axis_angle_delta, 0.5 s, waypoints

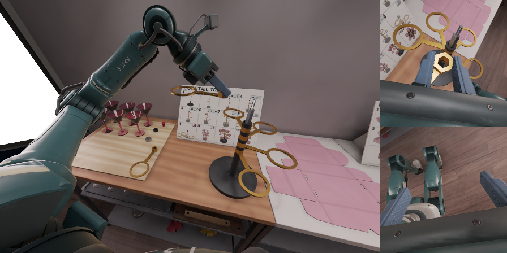R 216 -250 306, 0 0 -100, 0 -100 0, 110. L 468 103 380, 41 -62 -67, -84 -55 0, 27. Base. Head 25 34. Camera 110 38 496, 75 35 -56, 43 -90 0

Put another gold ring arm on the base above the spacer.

right position: 0.0 0.0 0.0
left position: 0.1 -3.9 1.6; rotation: -0.01 -0.05 -1.00 5.8; gripper: 0.0
base: 0.0 0.0 0.0
